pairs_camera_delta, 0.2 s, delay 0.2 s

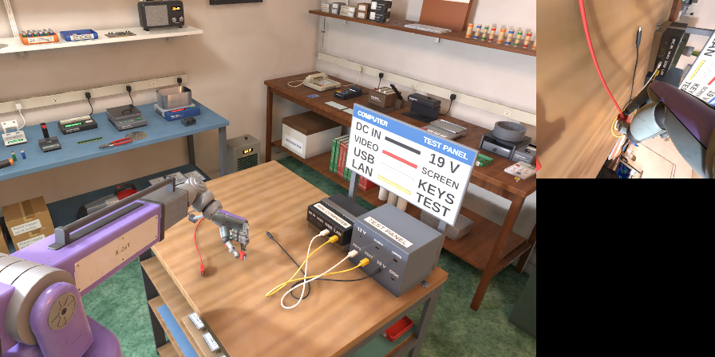R -84 218 1138, 24 87 -43, 88 -1 48, 0, tips 15 41 122, 16 61 122, 7 33 70, -8 28 65, -17 31 57. Base. Camera 825, 2 -86 -50

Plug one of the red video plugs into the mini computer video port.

position x=+36 y=-21 z=+13 rotation rx=-17.4 ry=-18.5 rz=-2.4 thumb thumb_x=+4 thumb_y=+26 thumb_z=-14 index index_x=+5 index_y=-28 index_z=-11 middle middle_x=+0 middle_y=+0 middle_z=+0 ring ring_x=+0 ring_y=+0 ring_z=-1 little little_x=+0 little_y=+0 little_z=+1 | base forward=+0 left=+0 turn_left=+0.0
